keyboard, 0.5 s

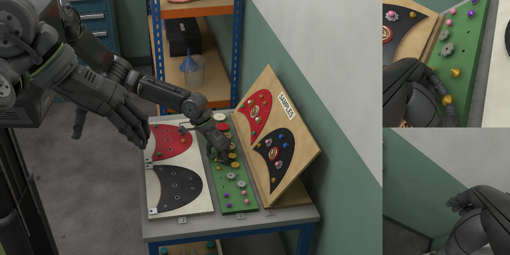R -127 377 489, 0 100 0, 100 0 -5, 81, tips 13 -10 103, 18 89 104, 3 90 105, -11 90 102, -24 88 86. L 64 926 1042, 0 100 0, -80 0 60, 6, tips 15 -24 90, 15 -50 91, 6 -36 61, -8 -34 54, -18 -33 49. Base. Camera 923, -1 60 80, 100 2 0

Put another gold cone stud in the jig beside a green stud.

L> a1 r19 x2 thumb 0 -1 1 middle 0 0 -1 little 0 0 -2
